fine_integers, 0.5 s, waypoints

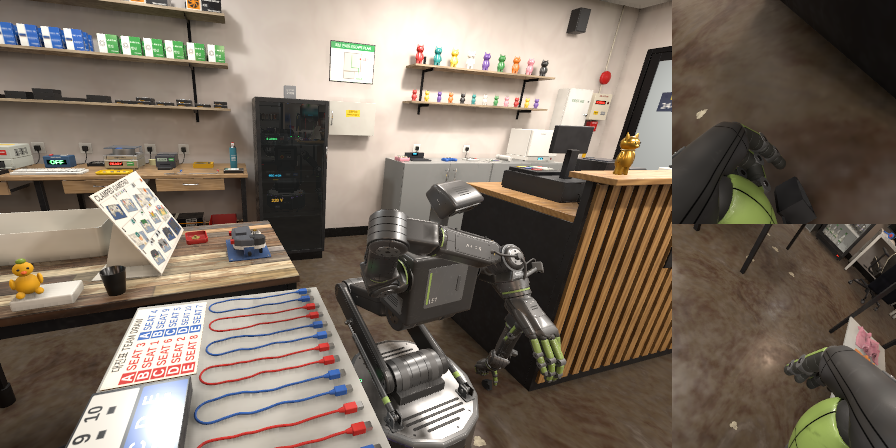R 423 -44 745, 0 0 -100, 100 0 0, 96, tips 15 -12 123, 21 106 124, 4 106 125, -13 107 122, -28 104 102. L -25 519 58, 17 23 -96, 98 -15 14, 40, tips 15 -9 124, 15 -84 125, 6 -44 74, -10 -40 66, -21 -39 60. Base. Camera 772 -705 1244, -86 39 -32, 40 92 4
42256,-4422,74543,22202,22198,-16,9600,1495,-1205,12306,2111,10565,12424,395,10633,12532,-1254,10668,12163,-2815,10436,10223,-2455,51881,5843,-22972,-20076,-4363,3956,1514,-944,12411,1509,-8427,12527,613,-4373,7424,-997,-4043,6640,-2135,-3921,6013,0,0,0

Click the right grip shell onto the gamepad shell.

42247,-4426,74545,22208,22202,-21,9600,1492,-1200,12307,2112,10562,12425,393,10631,12533,-1256,10666,12164,-2816,10434,10224,-2533,51847,2881,-22975,-20070,-4364,3941,1475,-973,12418,1475,-8458,12515,614,-4375,7435,-998,-4042,6649,-2148,-3865,5964,-12,3,0
